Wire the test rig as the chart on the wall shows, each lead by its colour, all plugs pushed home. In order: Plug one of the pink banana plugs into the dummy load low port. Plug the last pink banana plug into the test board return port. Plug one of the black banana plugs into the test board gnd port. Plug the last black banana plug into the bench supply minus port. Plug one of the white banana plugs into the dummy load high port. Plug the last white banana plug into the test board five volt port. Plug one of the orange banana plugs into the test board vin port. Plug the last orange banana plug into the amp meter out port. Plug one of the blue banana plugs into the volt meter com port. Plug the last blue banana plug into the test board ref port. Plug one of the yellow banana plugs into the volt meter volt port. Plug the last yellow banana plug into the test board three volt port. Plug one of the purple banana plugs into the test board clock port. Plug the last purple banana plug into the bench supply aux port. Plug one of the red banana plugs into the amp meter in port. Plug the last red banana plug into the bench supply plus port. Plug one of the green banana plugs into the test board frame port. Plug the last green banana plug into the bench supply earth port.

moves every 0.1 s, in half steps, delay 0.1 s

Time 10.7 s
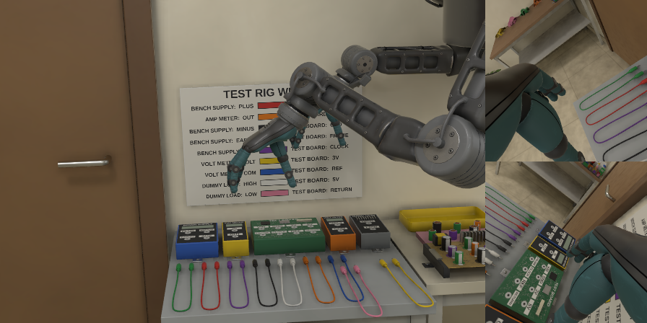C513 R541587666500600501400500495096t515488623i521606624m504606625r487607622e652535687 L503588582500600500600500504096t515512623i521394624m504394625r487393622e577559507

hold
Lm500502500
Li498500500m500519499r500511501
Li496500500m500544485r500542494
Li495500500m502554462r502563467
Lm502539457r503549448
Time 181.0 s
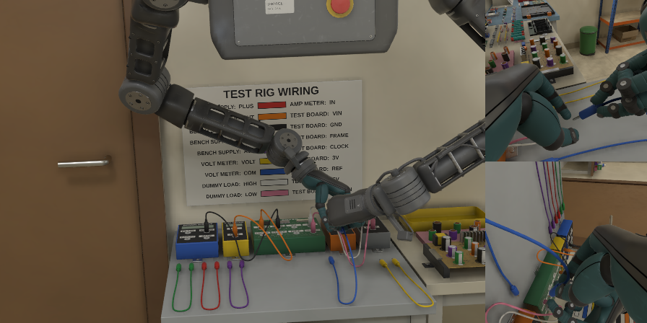C513 R547619601504560580400499506000t515538624i517555626m506544564r490542557e644541581 L543622619502590457400500496007t515469625i515437626m506457574r490460566e437542639

R534482488485514502500 L455480530532500502500
R540484490485514502500 L454510527534500503500
R545484495485516502500 L465542524534500503500
R545486501485516500500 L481560518534500503500
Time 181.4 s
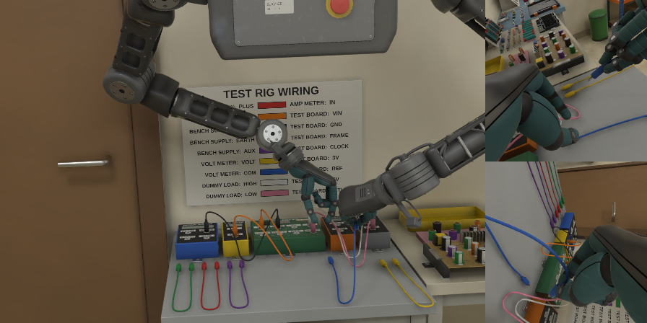C513 R555616600510568573401499516000t515538624i517555626m506544564r490542557e649535581 L535624625500598478400499496006t515469625i515437626m506457574r490460566e429539638

R543488503485514500500 L491566510532500502500
R534492503487510501500 L495558503527500501500
R527494501491508502500 L499544504520500501500
R514496502496506501500 L499526504514500502500
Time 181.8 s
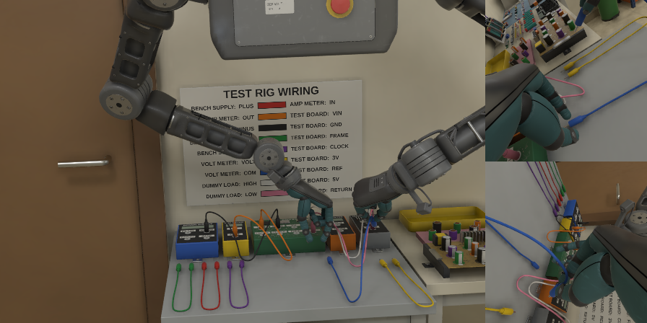C513 R562614600516574565403500524000t515538624i517555626m506544564r490542557e653528582 L534636627499600497400499495006t515469625i515437626m506457574r490460566e429547629

hold
hold
R500500500 L500500500
hold
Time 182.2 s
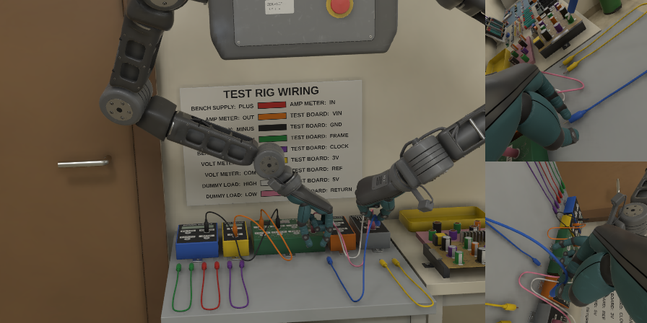C513 R563614600517574565403500525000t515538624i517555626m506544564r490542557e653528582 L534637627499600500400499495006t515469625i515437626m506457574r490460566e430548628

hold
L508520502500502498500
L515540504
L525536506500504500500
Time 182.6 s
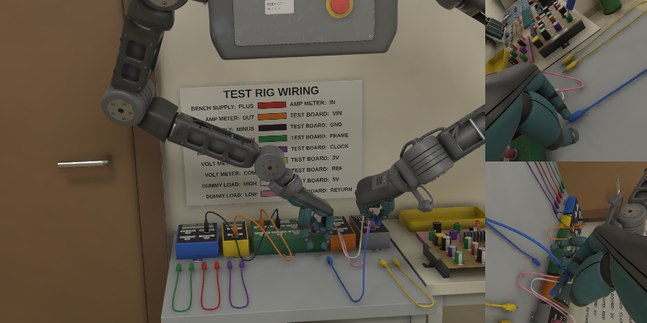C513 R563614600517574565403500525000t515538624i517555626m506544564r490542557e653528582 L536642628500600500400500496006t515469625i515437626m506457574r490460566e432550628

L529518507500504500500
L529508509500504498500
L523508506500504498500
R500500500 L515512504
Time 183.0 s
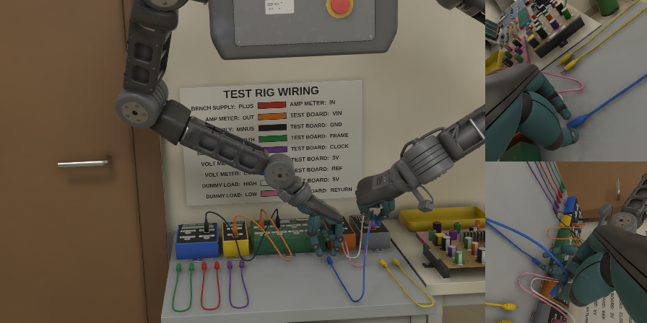C513 R563614600517574565403500525000t515538624i517555626m506544564r490542557e653528582 L541645629501600500400501499006t515469625i515437626m506457574r490460566e439551630

L508518502
L502518499
L500514500
L500508502
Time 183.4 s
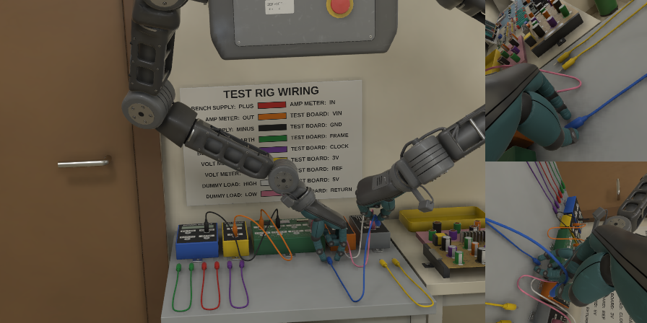C513 R563614600517574565403500525000t515538624i517555626m506544564r490542557e653528582 L543648629501600500400501500006t515469625i515438626m506457574r490460566e442551630

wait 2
Lt500494500i501506500
hold
Lt500494500i501507500
Lt500499499i501506499
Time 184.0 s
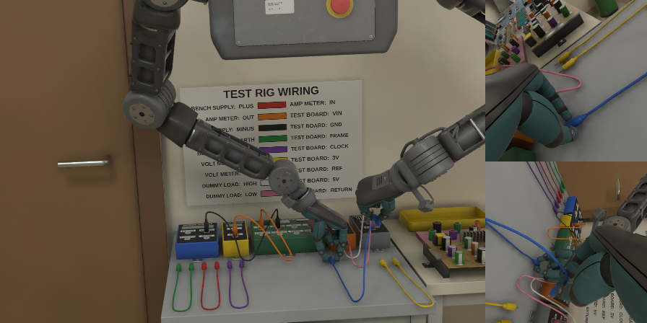C513 R563614600517574565403500525000t515538624i517555626m506544564r490542557e653528582 L543648629501600500400501500001t515465625i516441627m506457574r490460566e442551630

Lt500493498i501509497m500500499
Lt501488496i502514495m500500497r500500497
R498498508496500501500 Lt501486496i502514495
R495498521491500502500 Lm500500497r500500497
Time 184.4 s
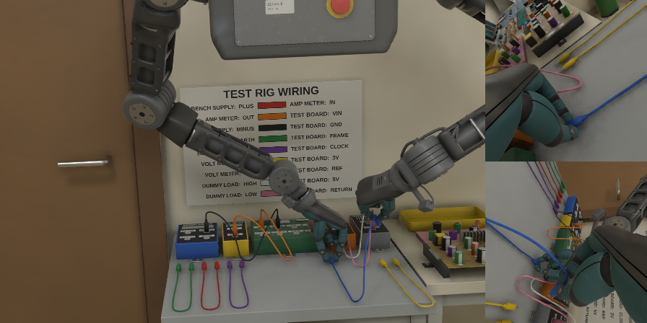C513 R563614600516575565403500525000t515538624i517555626m506544564r490542557e654528582 L543648629501600500400501500000t515464625i516443626m506457572r490460564e442551630

R491496543484502504500 Lm500500497r500500497
R488494563478502507500e509486537 Lm500500497
R483492582471502509500 Lm500500497r500500497
R480490594466504510500
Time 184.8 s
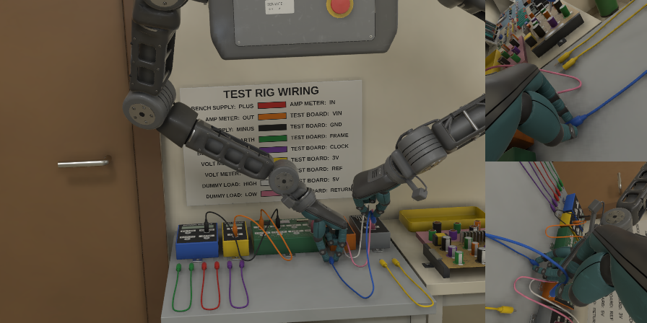C513 R561614610514583554403500526000t515538624i517555626m506544564r490542557e655525589 L543648629501600500400501500000t515464625i516443626m506456569r490460561e442551630

R477490597464504511500 Lm500500497r500499497
R479490598464504511500
R482490594464504511500 L494504499m500500497r500499498
R481490590464504511500 L495504497
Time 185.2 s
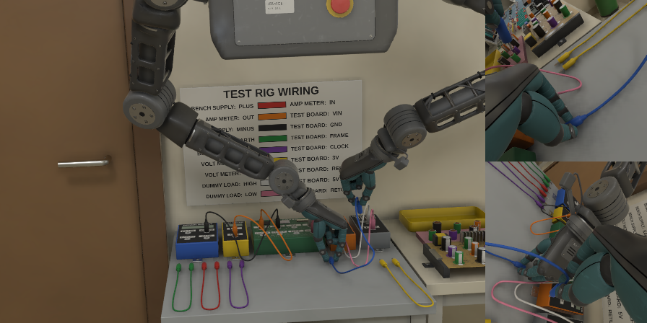C513 R557612629509594532404500528000t515538624i517555626m506544564r490542557e655524601 L543648629501600500400501500000t515464625i516443626m507456566r490459557e442551630

R482494576470504511500 L497500489m500499498r500499499
R485498558477504509500e489494557 L496490476
R489512549478502507500 L497470464496500501500
R491528560473502508500 L499444465490500499500t501491497i502510497
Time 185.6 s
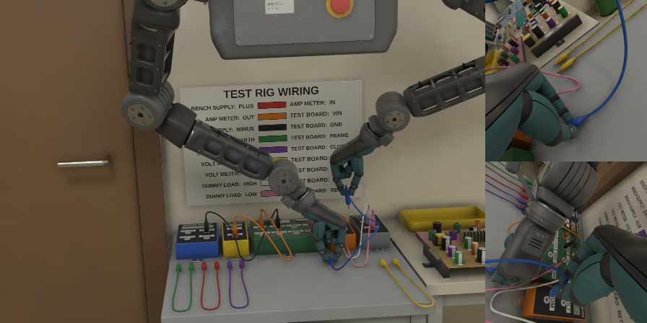C513 R553612643503599512405499530000t515538624i517555626m506544564r490542557e653523614 L542646626501600500400501500000t515464625i516443626m507455564r490458556e439552628

R489542559478502507500 L502432476485500500500m500500501r500500501
R491550541487502503500 L500434484479498501500
R496548515 L500440485477498500500m500500502r500500502e491466537
R501534504 L499446489477498500500
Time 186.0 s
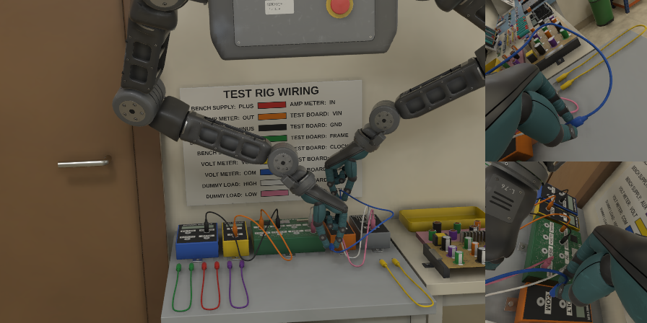C513 R551621653500600500405500531000t515538624i517555626m506544564r490542557e647526623 L542633621501599488400501499000t515464625i516443626m507455564r490458557e435547633

R501518502 L487444493473498499500
L467436492468498498500
R498502500 L442444493465498499500
L426468498465498499500
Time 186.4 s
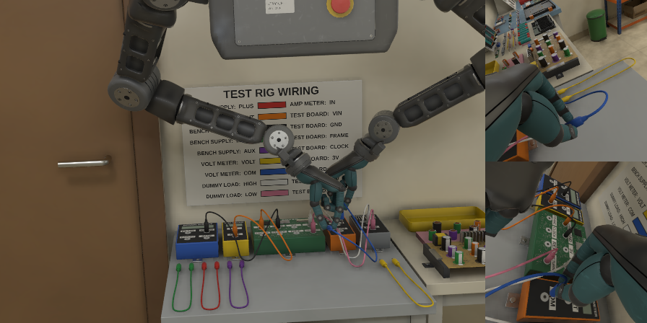C513 R551624654500600500405500531000t515538624i517555626m506544564r490542557e646527623 L538620618502595468400501497000t515464625i516443626m507455566r490458558e429537639

L434488500469498498500
L450496502478498498500
L471498501486500498500
L488500499494500500500
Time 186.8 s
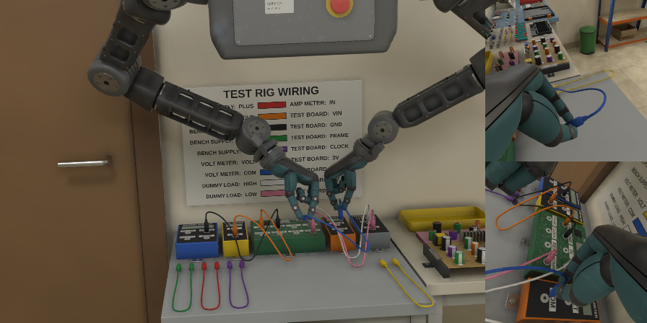C513 R551624654500600500405500531000t515538624i517555626m506544564r490542557e646527623 L525617617503587451400501496000t515464625i516443626m507455566r490458558e420533638

hold
hold
L500500500
hold
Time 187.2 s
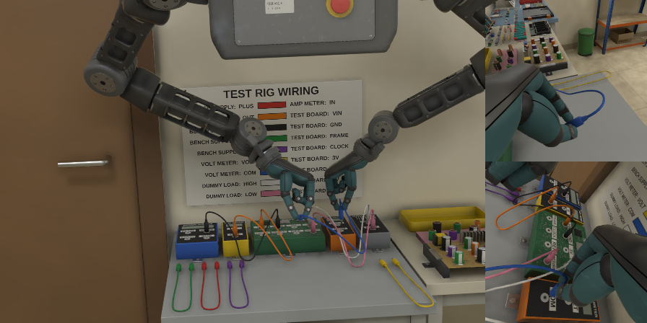C513 R551624654500600500405500531000t515538624i517555626m506544564r490542557e646527623 L524617617503587450400501496000t515464625i516443626m507455566r490458558e420533638

hold
hold
hold
hold
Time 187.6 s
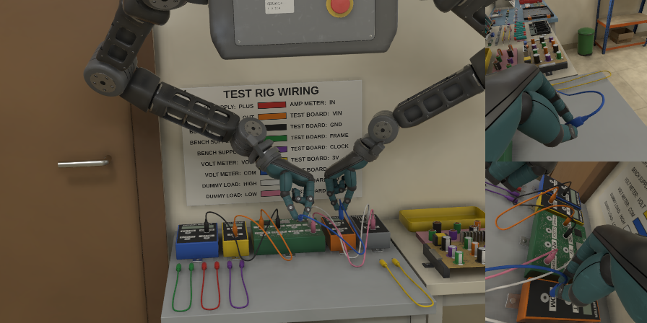C513 R551624653500600500405500531000t515538624i517555626m506544564r490542557e646527623 L524617617503587450400500496000t515464625i516443626m507455566r490458558e420533638

R503508497499500504500
R503516497496500507500
R502518500
R497514505
